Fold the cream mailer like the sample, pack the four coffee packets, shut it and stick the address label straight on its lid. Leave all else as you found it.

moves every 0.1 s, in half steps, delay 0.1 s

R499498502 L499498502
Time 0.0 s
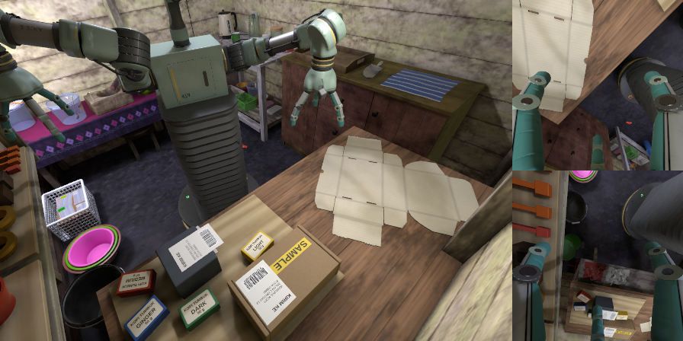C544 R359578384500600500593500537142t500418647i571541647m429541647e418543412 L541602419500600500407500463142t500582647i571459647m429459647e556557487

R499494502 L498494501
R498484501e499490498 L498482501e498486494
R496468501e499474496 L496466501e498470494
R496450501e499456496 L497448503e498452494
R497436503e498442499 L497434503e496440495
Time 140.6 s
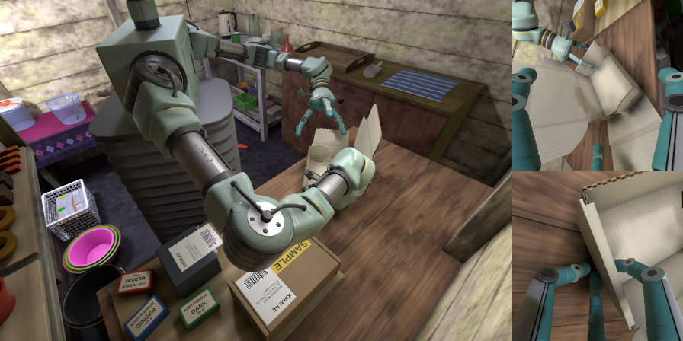C544 R548649366503594534591483539018t500483643i526516646m498497643e494579300 L551621427496553415414542530142t500595638i583452638m418453638e499588521

Ri471482483m525491479
Rt500511494i476486488m520495485
Rt500504498i485491494m514499492
Rt500498500i494497498m506504498
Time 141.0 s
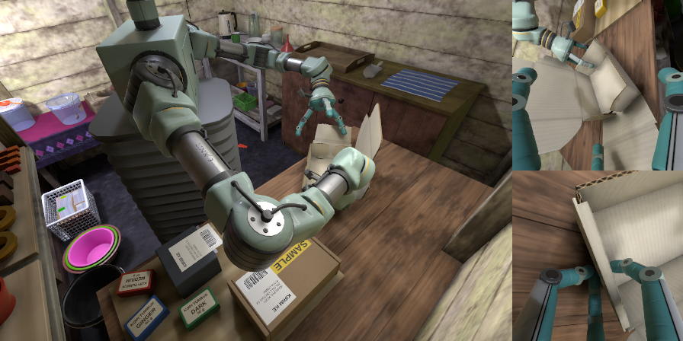C544 R548648366503594534590483539015t500485643i524514645m497496643e494579300 L551621427496553415414542530142t500595638i583452638m418453638e499588521

Rt500493502i501500500m500508502
Rt500494502
Rt500497501i498498499m501507501
Rt500509496i485490494m512499493
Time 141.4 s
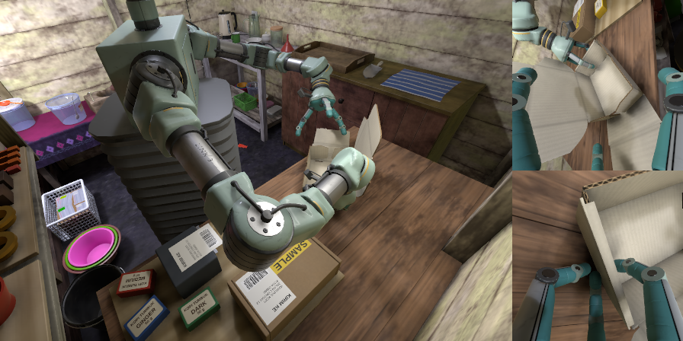C544 R548648366503594534591483539021t500479645i527517646m497498643e494579300 L551621427496553415414542530142t500595638i583452638m418453638e499588521

Rt500519490i473483486m522492482
Rt500520489i470482483m525490478
Rt500512494i476486488m521494484
Rt500505498i485491494m515499492
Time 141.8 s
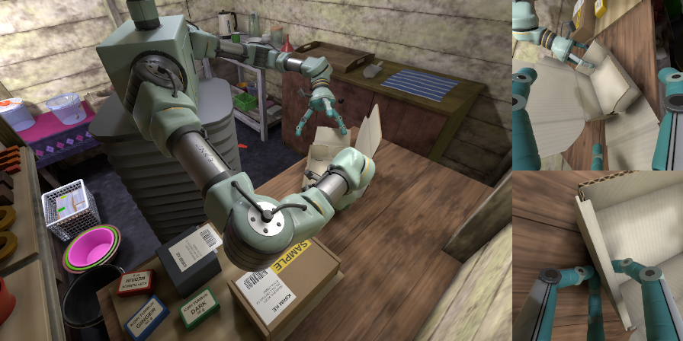C544 R548648366503594534590483539015t500486642i523514645m497496642e494579300 L551621427496553415414542530142t500595638i583452638m418453638e499588521

Rt500498501i494496498m507504498
Rt500492503i501500501m500508503
Rm500508502 L498498501
Rt500497501i498498499m501507501
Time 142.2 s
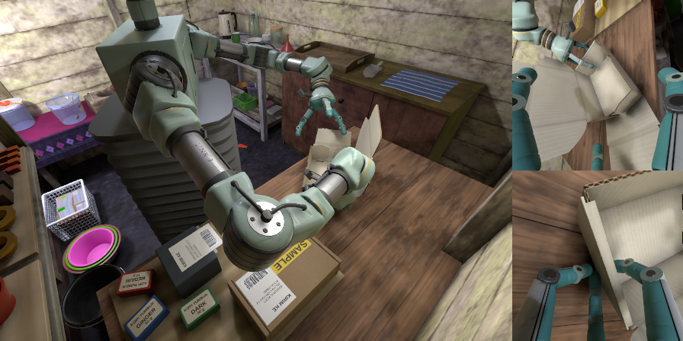C544 R548648366503594534590483539021t500479645i526516646m498497643e494579300 L551621427496553415414542530142t500595638i583452638m418453638e499588521

Rt500510496i485490494m512499493
Rt500520490i474483486m522492482
Rt500521489i471482483m525490479
Rt500512493i476486487m521494484
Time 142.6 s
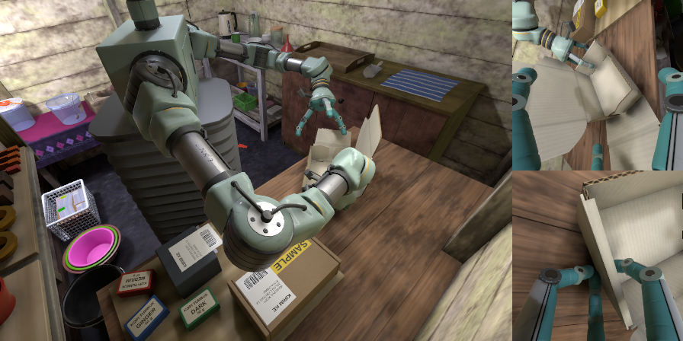C544 R548649366503594534591483539015t500486642i524514645m498496642e494580300 L551621427496553415414542530142t500595638i583452638m418453638e499588521

Rt500505497i484491493m515499491
Rt500498500i494496498m507504498
Rt500492503i501500501m500508503
Rm500508502
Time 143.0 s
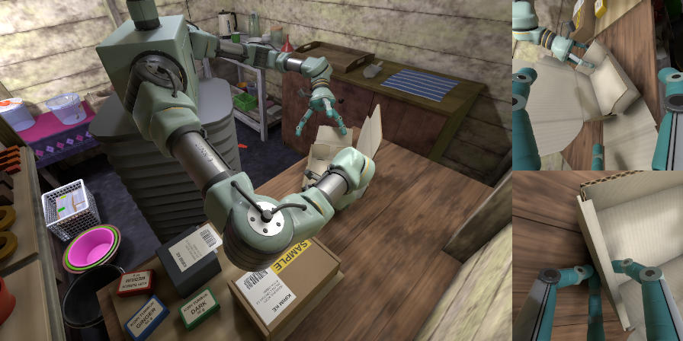C544 R548648366503594534590483539018t500482643i525515646m498497643e494579300 L551621427496553415414542530142t500595638i583452638m418453638e499588521

Rt500497501i498498499m501507501
Rt500510496i485490494m512499493
Rt500520490i474483486m522492482
Rt500520489i471482483m525490479
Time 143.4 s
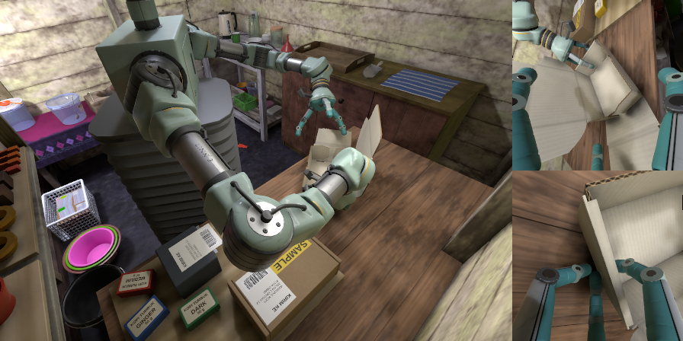C544 R548649366503594534591483539016t500485642i525515646m498496642e494580300 L551621427496553415414542530142t500595638i583452638m418453638e499588521

Rt500512494i475486487m522494484
Rt500505497i484491493m515499491
Rt500499500i493496498m508503497
Rt500492503i501501501m500508503
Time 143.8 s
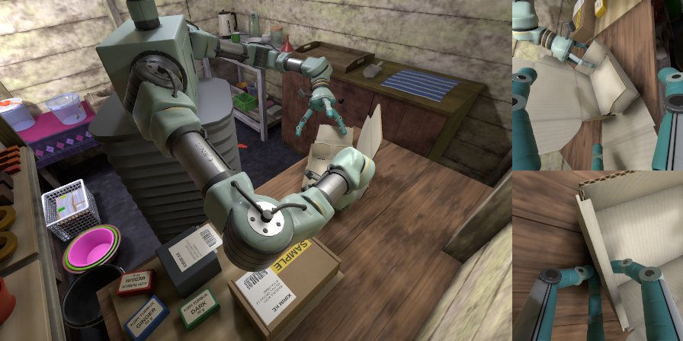C544 R548648366503594534590483539016t500485642i524514645m497496642e494579300 L551621427496553415415542530142t500595638i583452638m418453638e499588521

Rm500508502
hold
Rt500509496i486491494m511499493
Rt500520490i475484486m522492483
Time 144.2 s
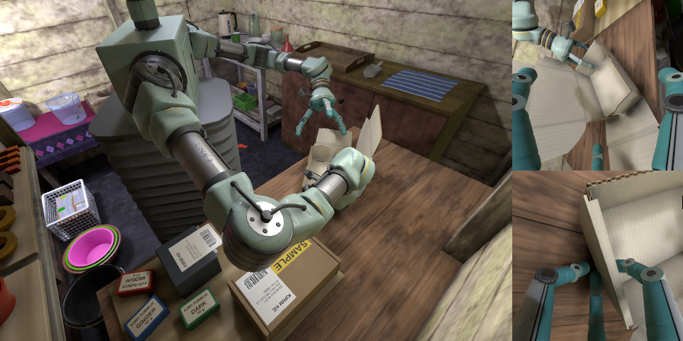C544 R548648366503594534591483539020t500480644i526517646m497498643e494579300 L551621427496553415415542530142t500595638i583452638m418453638e499588521

Rt500522489i471481483m525490479
Rt500513493i475485487m521494484
Rt500506497i484490493m515499491
Rt500499500i493496498m508503498
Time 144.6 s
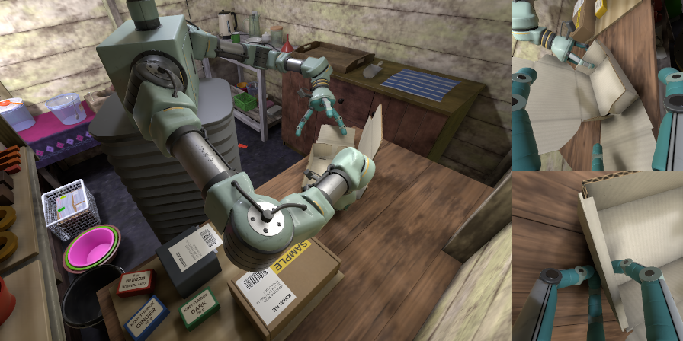C544 R548648366503594534590483539015t500486642i524514645m498496642e494579300 L551621427496553415414542530142t500595638i583452638m418453638e499588521

Rt500492503i501500501m500508503
Rt500493502
hold
Rt500509496i486491494m511500494
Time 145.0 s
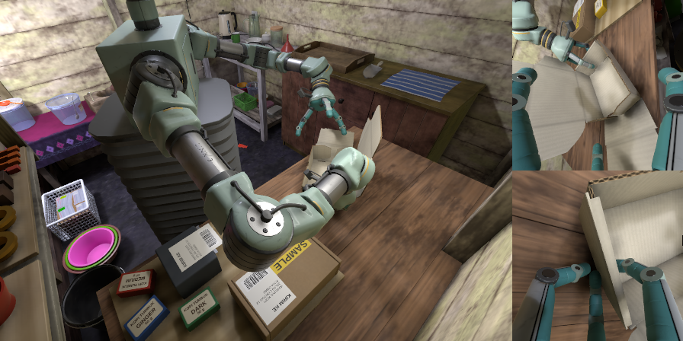C544 R548648366503594534590483539021t500478645i526517646m498498643e494579300 L551621427496553415415542530142t500595638i583452638m418453638e499588521

Rt500519490i475484486m521493483
Rt500522489i471482483m525491479
Rt500513494i475485487m521494484
Rt500506498i484490493m514499491
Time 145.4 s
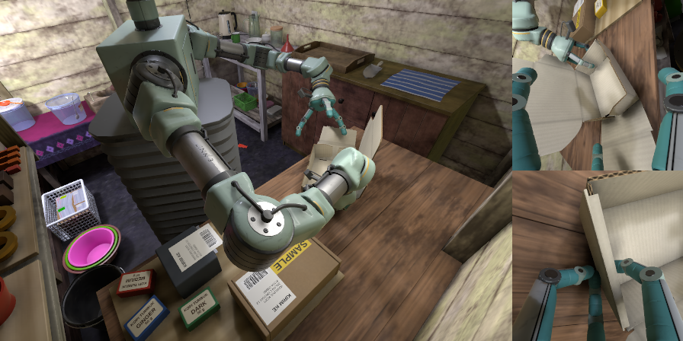C544 R548649366503594534590483539015t500486642i524514645m498496642e494580300 L551621427496553415414542530142t500595638i583452638m418453638e499588521

Rt500499500i493495498m507503497
Rt500492503i501500501m499508503
Rt500493502m499508502
hold
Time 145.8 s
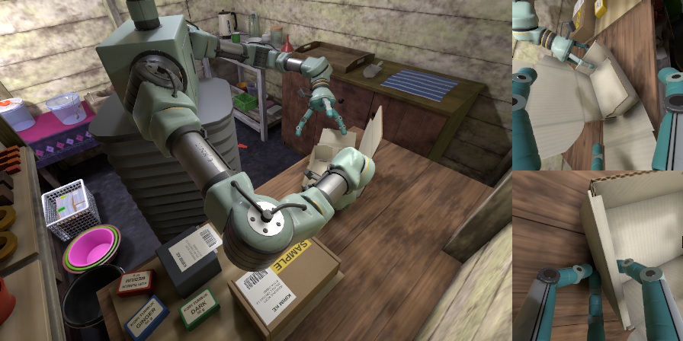C544 R548648366503594534591483539020t500480645i526517646m498497643e494579300 L551621427496553415414542530142t500595638i583452638m418453638e499588521

Rt500509496i486491494m511500494
Rt500519490i475484486m521492483
Rt500522489i471482483m525490479 Lt500495503i496502503m502501502
R497494503t500511494i476486488m516496487 L495494504t500494504i495503504m503502503
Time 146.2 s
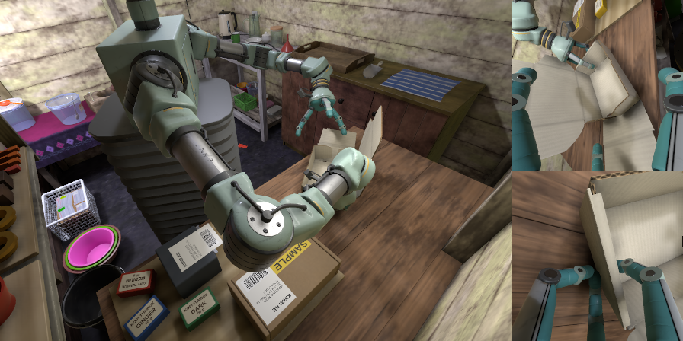C544 R548649366503594534591483539015t500486642i524514645m498496642e494580300 L551621427496553415414542530142t500595639i582453639m418453638e499588521

R497492505498500501500t500497501i488492497m496508500 L491492505501496504500t500494504i495503504m503502503
R497492505496500499500t500487504i498498502m481517505 L489490505502494506500i495503503m504502503
R500492506t500486504i500498502m478519505 L487490506502494508500t500497502i495503503m505503503
R500492506494500500500m479519505 L487492506502494508500t500497502i495503503m505503503
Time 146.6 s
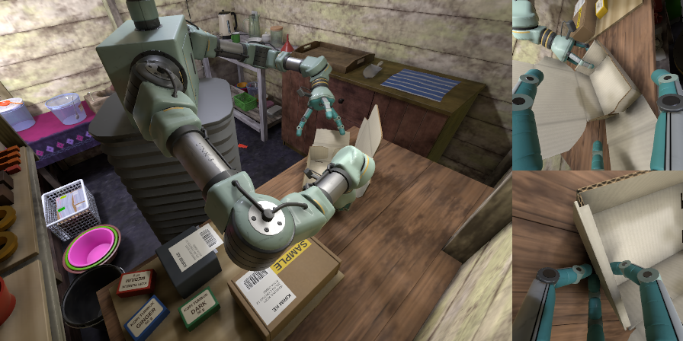C544 R548648367503594533590483539029t500476645i522514646m484506645e495579301 L550620427497554416413540529142t500589643i576456643m422455642e498587523

R500492506t500496501i501498501m486514502 L487492506502494506500t500497502m504502503
R497492505494500502500t500500501m493508500 L487490506502492506500t500497502i497502502m503502502
R497492505i499497500m502500500 L487490506504492505500t500497502i497502502m503502502
R499494504496498501500t500501500m506496499 L487490506504492507500t500496502m504502502
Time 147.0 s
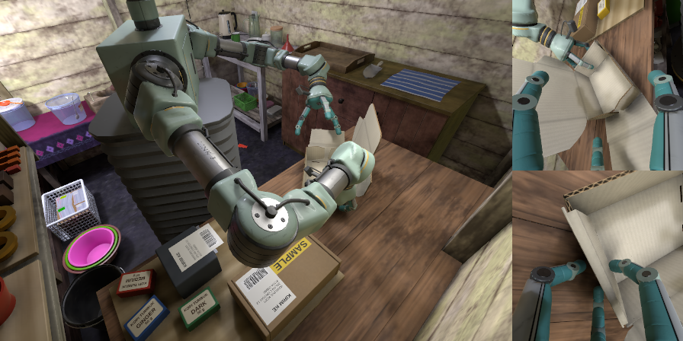C544 R548647367503595530591485539043t500472647i524514648m471518647e496579301 L549619428498555416410536526142t500585645i572459646m426458645e498586525

R501494504498494499500t500501500i498497499m507494500 L487490506504494507500t500496501i496502501
R505494503499492498500t500501500m508495499 L487490506502494508500t500495500i495503500m503502501
R505494503502490499500t500501500i497498498m508496499 L487490506502494508500t500496500m506503501
R504494501502490499500t500501500i496499498m508497498 L487490506502492508500t500496500i496502499
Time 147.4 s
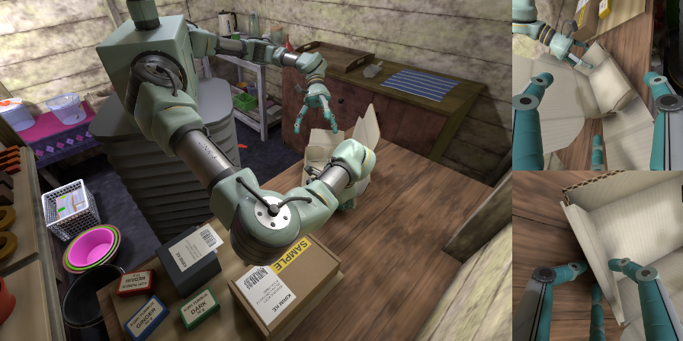C544 R549647368502595530589485543038t500474647i525512648m476512647e497579302 L547618429499556417408532523141t500579646i566462647m431460647e497584527

R504494501502492499500 L487490506502492508500t500496500i496502500m504502500
R504494501502492499500i495499498m506499498 L487490506502492508500t500496500i495503500m503502500
R504494501502492499500i495499498 L488492508502494508500t500496500i495503500m503502499
R504496501500490500500m505501499 L487490506502494508500t500497500i495503500m503502500
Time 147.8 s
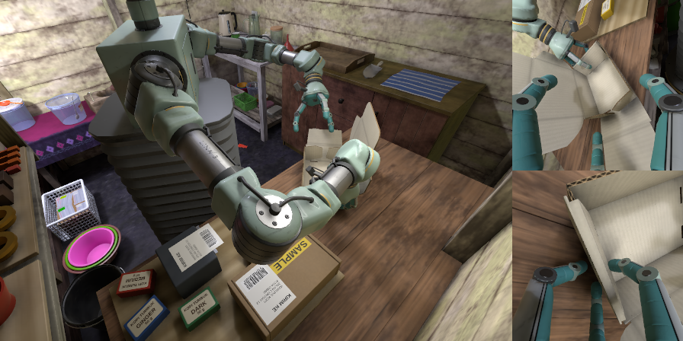C544 R550646368501595531587484546035t500474646i524512647m478510646e497579303 L546617429500557418406528520129t500574647i561465646m437463647e497582529

R504496501500490500500i495499498 L487490506502494506500t500497500i495503500m504502500
R504496501500490500500i495499499m504502499 L488490503502492506500t500497500i495503500m504503500
R504496501502492499500m504502499 L490492501502492508500t500497500i495503500m504502500e504482505
R504494501502492499500i495499499 L493496496505490511500t500496500i495503500m504502500
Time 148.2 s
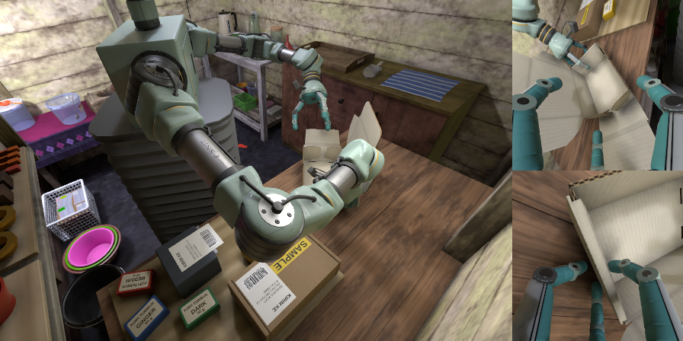C544 R551646367499595531585484551034t500474646i523513647m479511646e498579304 L544616430501558419404524516118t500570647i555468646m441466647e496580530

R504494501502492499500m503502499 L494498487506486515500t500496500i495503500m504502500
Rm503502499 L496502480507484517500t500496500i495503500m504503500
Rm503502499 L499504475508482519500t500496500i495503500m504503500
R500496500500498500500m503502499 L500504473508482519500t500496500i495503500m504503500
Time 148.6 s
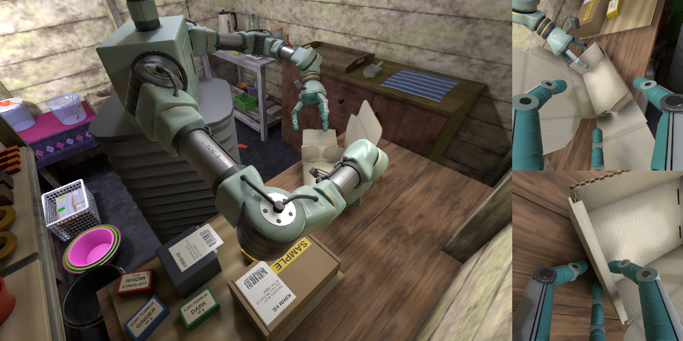C544 R552646367498595532583484553035t500474646i522514647m478512646e499579304 L544617427502561421402515509107t500565647i549472646m446469647e499576529

L500504471508480519500t500496500i495503500m504502500
L502504470508480519500t500496500i495503500m505502500
L502506470506480519500t500496500i495503500m505502500
R497498503i496497498 L502506470506482519500t500496500i495503500m504503500
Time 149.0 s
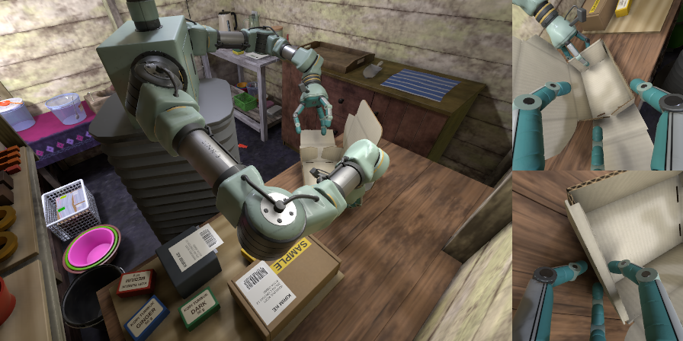C544 R552646367498595532583484554035t500474646i522513647m478513646e499579304 L545618423503564424400505499095t500560647i544475646m451471647e502573525

L502504472506482519500t500495500i495503500m504503500
Rm503501500 L500504473508482519500t500495500i496503500m504503500
Ri497498499 L500504473508480519500t500495500i496502500m505502500
Ri497498499 L500504471508480519500t500496500i496502500m505502500
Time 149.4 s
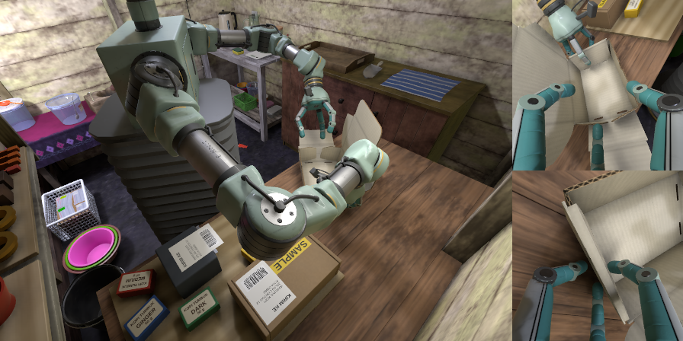C544 R552646367498595532583484554035t500474646i521513646m478513647e499579304 L546619418504567426401494489084t500554647i539478646m455474647e505570521

L500506471508480519500t500496500i496502500m504502500
L502508470508482519500t500495500i496502500m504503500
L502508472508482519500t500495500i496502500m504503500
L502510472507484517500t500495500i496502500m504503500
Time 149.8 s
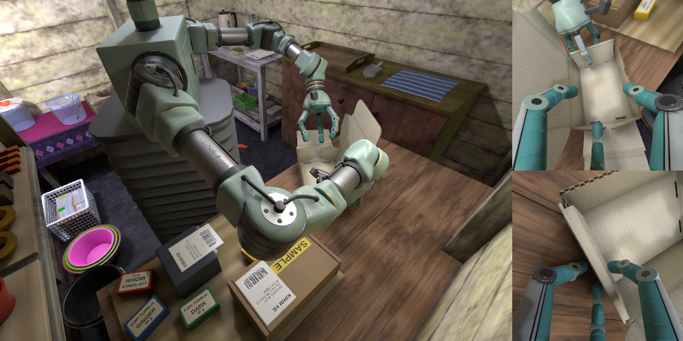C544 R552646367498595532583484554035t500474646i521513646m478513647e499579304 L546621413504571429404484479073t500548647i534480646m460477647e509567515

L500510473506484515500t500495500i496502500m504502500
Ri498498499 L500514473506484515500t500495500i496502500m504502500
L500514473506484515500t500495500i496503500m504502500
L500514473505484517500t500495500i496503500m504502500
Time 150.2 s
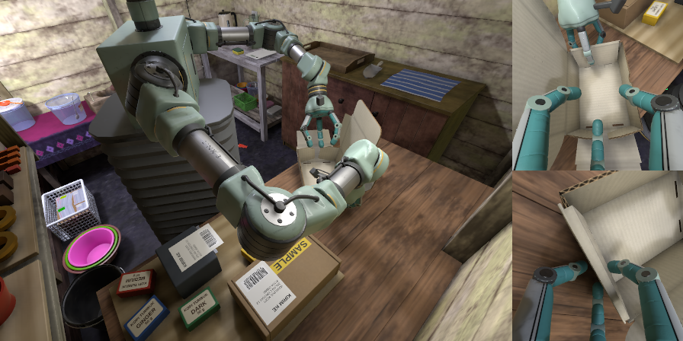C544 R552646367498595532583484554035t500474646i522512646m478513647e499579304 L547623409504574432407477470063t500543647i530483646m464480647e511565509

L500514471505484515500t500495500i496502500m504502500
L502514472505484515500t500495500i496502500m504503500
L500514473506484515500t500495500i496502500m504503500
Ri498499499 L501510481t500495500i496502500m504503500
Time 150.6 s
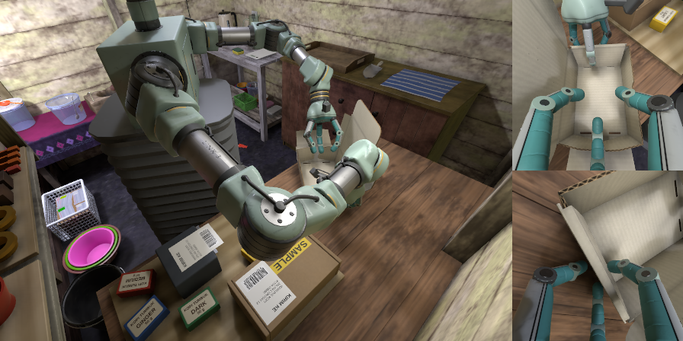C544 R552646367498595532583484554035t500474646i522512646m478513647e499579304 L548626404503576435413470461052t500536647i525485646m469482647e513564503

Lt500495500i496502500m505502500
Lt500495500i496502500m505502500
Lt500495500i496502500m505502500
Rm502500499 L496496501500500500500t500495500i496503500m504503500
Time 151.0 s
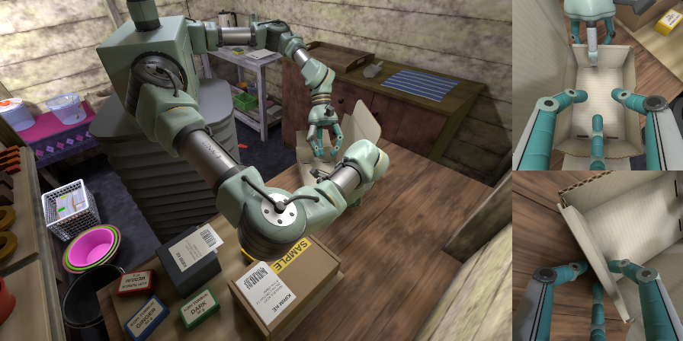C544 R552646367498595532583484554035t500474646i522513646m478513647e499579304 L548627403503577436415468459040t500530647i521488646m474485647e514563501

Lt500495500i496503500m504503500
Ri497499500 Lt500495500i496503500m504503500
R498496501 Lt500495500i496502500m504502500
Lt500495500i496502500m505502500
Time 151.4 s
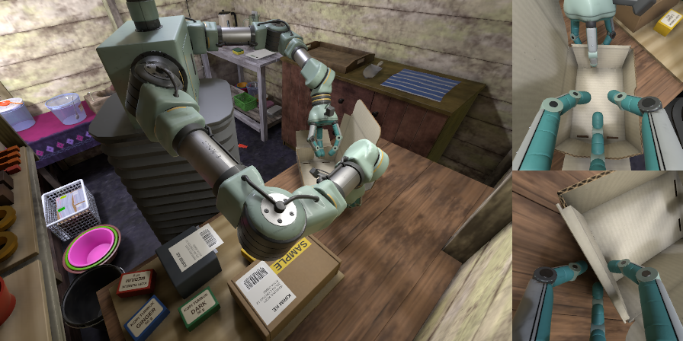C544 R552646367498595532583484554035t500474646i522513647m478513646e499579304 L548627403503577436415468459029t500524647i516491646m479488647e514563501

Lt500495500i496502500m505502500
Lt500495500i496502500m504503500
Lt500495500i496502500m504503500
Ri497499498 Lt500495500i496503500m504503500
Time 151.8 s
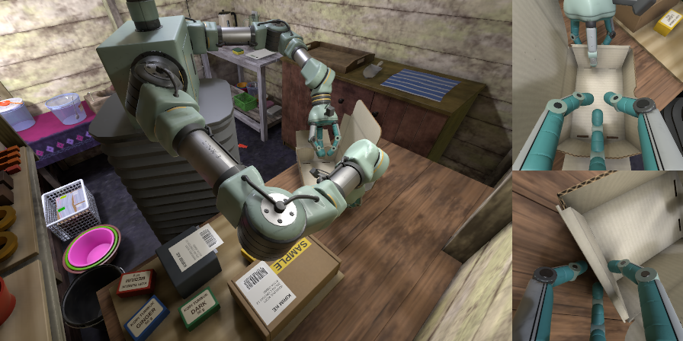C544 R552646367498595532583484554035t500474646i522513647m478513646e499579304 L548627403503577436415468459018t500518647i512493647m484491647e514563501

Rm501501500 Lt500495500i496503500m505503500
Lt500495500i496503500m505503500
Ri498499499 Lt500495500i495502500m505503500
Lt500495500i495502500m505503500
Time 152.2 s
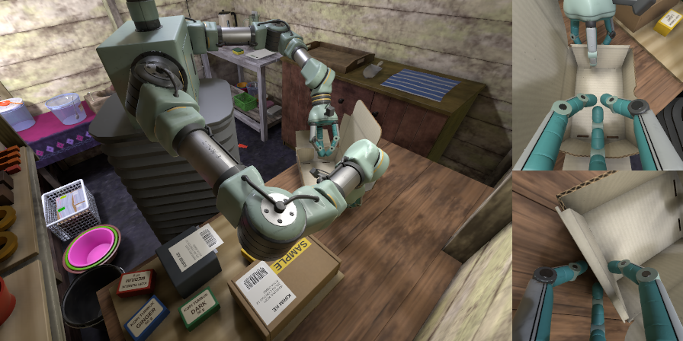C544 R552646367498595532583484554035t500474646i522513646m478513647e499579304 L548627403502577436415468459006t500512647i508496647m489494647e514563501

Ri498498499 Lt500495500i496502500m505503500
R494496502502500499500 L496506495t500495500m505503500
R490496503502502499500m502500500 L497516484t500498499i497502498m503501498
R486496502504504499500 L496528474t500495497i493504496m507503496
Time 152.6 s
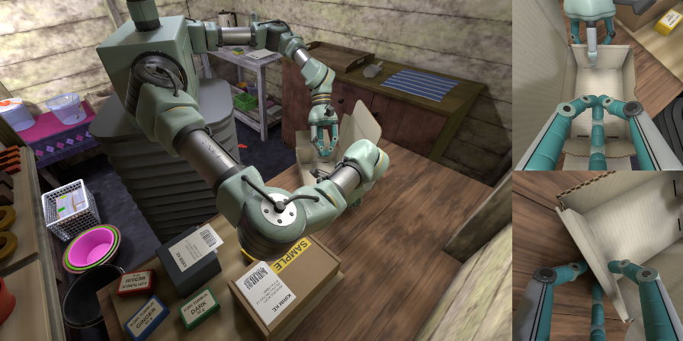C544 R552646367498595532583484554035t500474646i522513646m478513647e499579304 L548628402502577436415468459000t500508647i506496648m492496648e514564500

R484496503504506499500 L495532470500502500500m507504496
R484496501504506501500 L495534470t500495498
R482496503504506501500 L495532468m506503497
R482496503504506501500 L497534470500502500500
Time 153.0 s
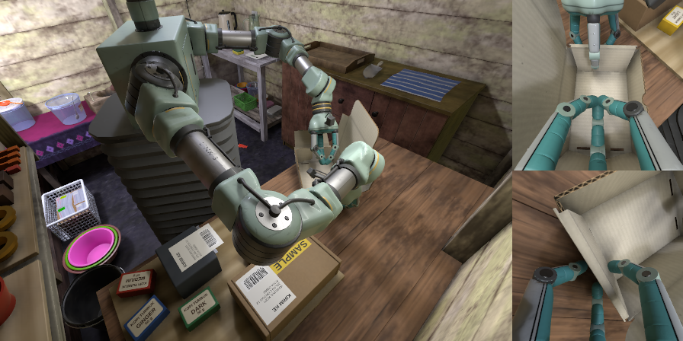C544 R549646367499594534585483550035t500474646i522513646m477512647e497579302 L548633397502577436414468459000t500508647i505497647m493496647e515568495

R482496503504506501500m503501499 L495534468
R487496504502506499500 L497534470500502500500
L495532468
L497524476t500496498
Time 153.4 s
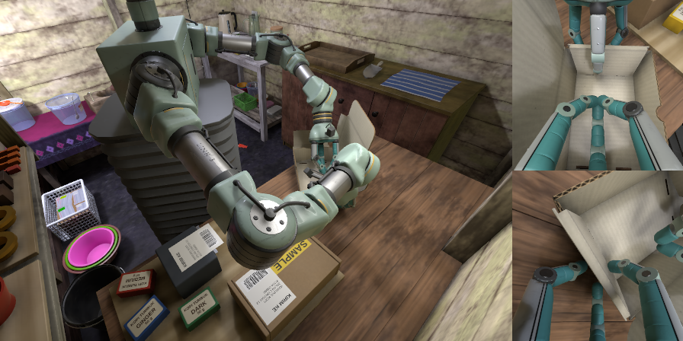C544 R548646368500593536586482547035t500474646i522513646m478513647e495579301 L547639392501577436414468460000t500508647i505497647m493496647e515573489

R496498501500500500500 L496514487
Rm503501499
Ri498499500 Li494503497m505503497
hold
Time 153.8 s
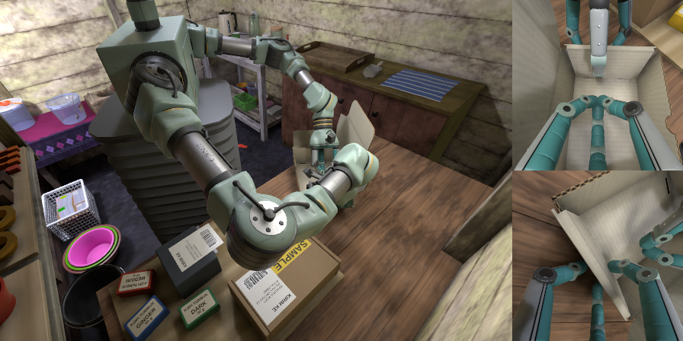C544 R547646368500593536586482547035t500474646i522513646m478513647e495579301 L547641390501577436414468460000t500508647i505497647m493496647e515575487

R499496502
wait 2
Ri497498499
R499496504 Lt500497498
hold
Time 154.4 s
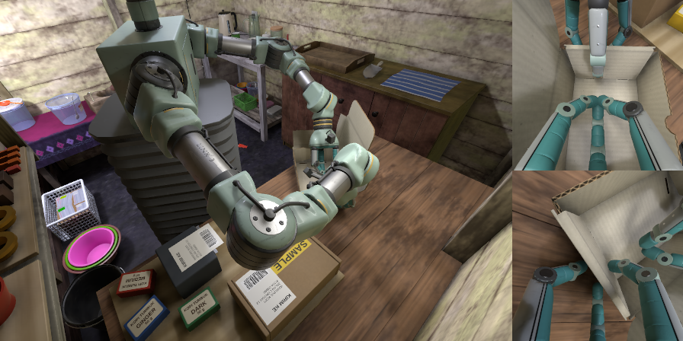C544 R548646368500593536586482547035t500474646i523513647m478513646e495579301 L547641390501577436414468460000t500508647i505496647m493496647e515575487

hold
Ri497499498
Lm505503497
Li495503497
R498496501 L499500498
R506496500i496499499 L503510491500502500500
R515496502 L509520483
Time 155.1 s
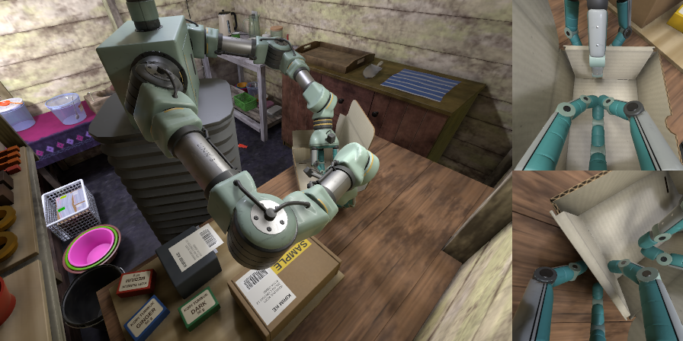C544 R548646368500593536586482547035t500474646i522513646m478513646e495579301 L548641390501577436414468460000t500508647i505497647m493497647e514575487

R521496502 L512526478
R523496501 L513528475
R525496501 L515528475m504503497
R523496501 L513524473
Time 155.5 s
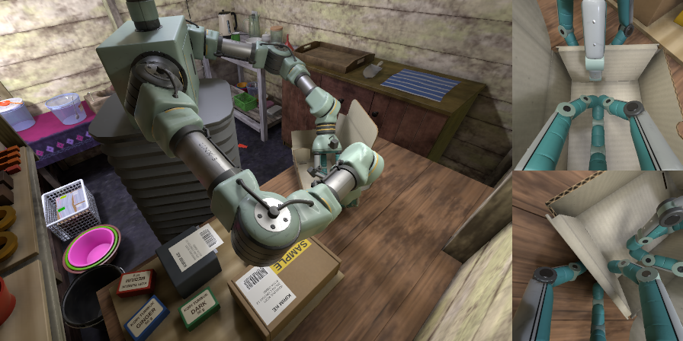C544 R551646368500593536586482547035t500474646i522513646m479514646e498580303 L550646386500577436414468461000t500508647i505497647m493497647e514580481

Rm502499500 L512518471i495502497
R507496502504500499500t500497500i500501499m498501500 L508512471
R500494500510500499500t500496500m496501500 L504506478
R496492499521502500500t500493500i504503500m493503501 L500500487t500497498
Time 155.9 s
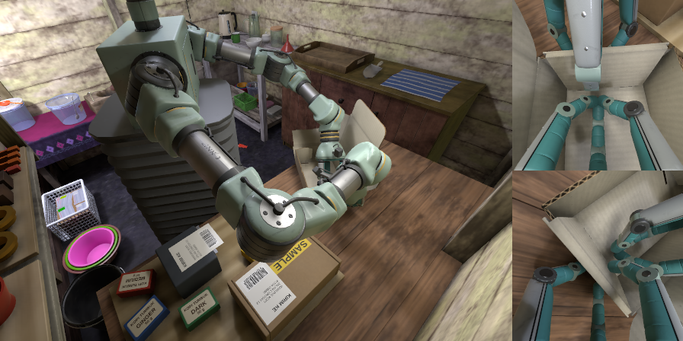C544 R554646368500593536586482548036t500472647i523513646m479513646e498580304 L552649382500577436414468461000t500508647i505497647m492497647e513583474

R494492500527502500500t500494500i504503500m494503501 L498498492
R494492502529502500500t500493500i505504500m494503500 Lt500496498i494503497m506503497
R494492502531500499500t500493500i506503500m495502500 L497498497t500488494i485509490m515508491
R494492502531500499500t500492500i506503501m494503500 L497498497t500485492i481511486m519510487
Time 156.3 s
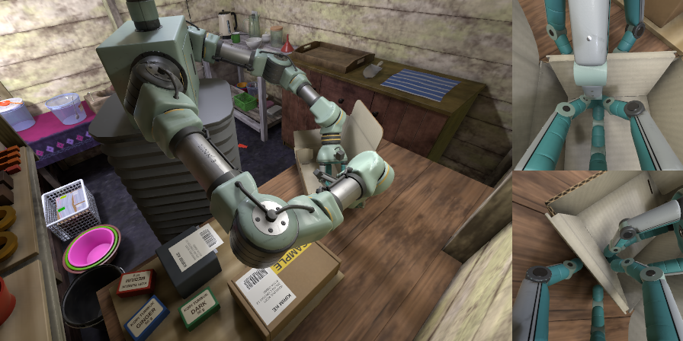C544 R553645368500587549586476544051t500465647i528517646m472516647e495581301 L552649380500577436414468461000t500508646i505497647m493497646e513583473

R494492502531500499500t500493499i505502500m495503500 L497496497t500488494i484509489m516508490
R494494502531500499500t500492499i506503500m494504500 L497496497
R494492502531502499500t500493500i505503500m494505500 L497496497
R494492502529502500500t500495500m495505500 L497496497t500488494i484510489m516508490
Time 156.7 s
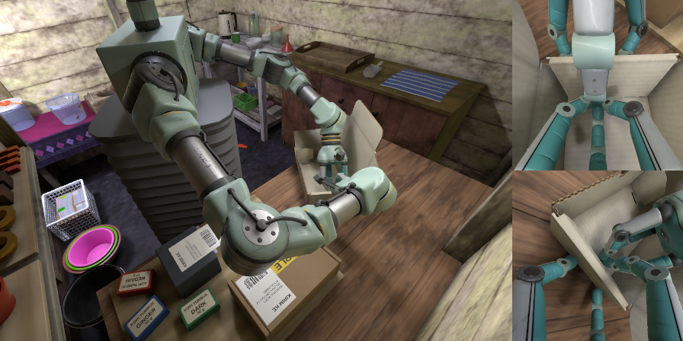C544 R553644369500578563586469539067t500455646i534520647m465519647e491584300 L553650379500577436414468461000t500507646i505497647m493497646e512583472

R495494504 L496496495t500486492i482511487m518509488
R495496506t500501500i498499499m502499499 L498494492t500488494i484510489m516508490
R498498507t500508500i491495498m511494498 L497494488i483510489m517509490
R498498509t500516498i482490495m520489495 L497492488t500485492i480512486m520510487
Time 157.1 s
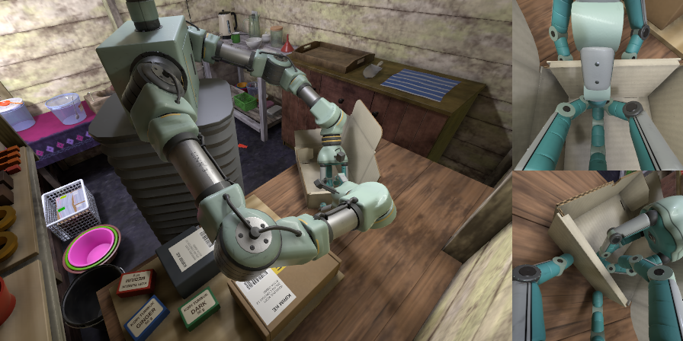C544 R553643369500571570587465535072t500452646i535521646m462522646e489585299 L553649378500577436414468461000t500507646i505496647m493497646e512583471

R498498509t500520496i479488493m524487493 L496492487t500483490i477514483m523512484
R497498509t500515497i490494497m514493496 L496492487t500481488i474516479m525514480
R497498511t500509499i499499501m506499500 L495492483t500479486i472518475m528516476
R496498514t500504501i499499502m504501502 L494492481498502499500t500478484i470520471m530518473
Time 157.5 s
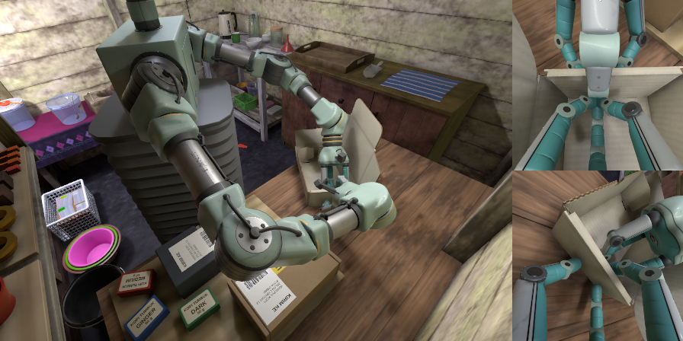C544 R553644369500572570587465535039t500467644i521512642m476510642e489585299 L553649377500577436414468461000t500505645i504495647m494496647e512583469

R496498516t500500501i500500502m502503502 L494492479m531518473
R497498518t500493502i511506503m492509503 L493492477t500478485i470520472
R496500520t500492501i513507502m491510503 L493490475
R496500522t500492501m491511502 L492490473
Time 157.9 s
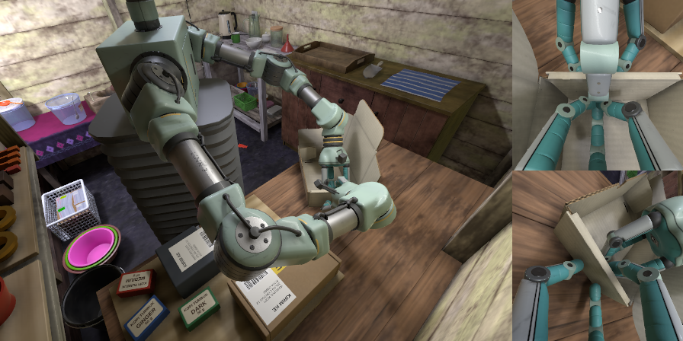C544 R553643369501572570587465535046t500465645i525515646m473510644e490585299 L553649376500577437413469461000t500504645i504495647m494496647e512583468

Ri507504500m495510502 L492490473
Rt500497501m497509502 L492488473
Rt500497501i503502500m498509502 L491488476
L489490478496500501500
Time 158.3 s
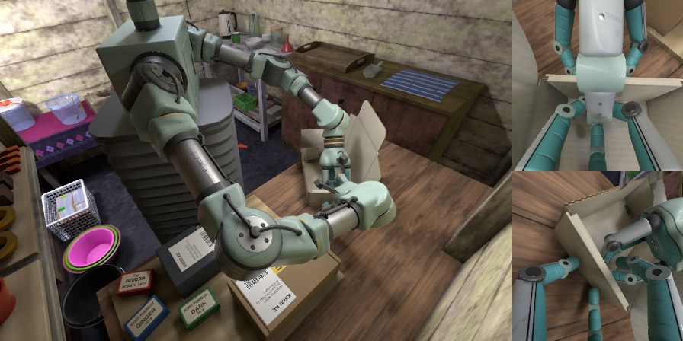C544 R553644369501572569587465535061t500461646i534520646m465512644e490585299 L553649374500578437413469461000t500503644i504494647m494496647e512583466

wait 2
Rm501508502
hold
R496500514 L491492497
R497498509 L490492509496504501500
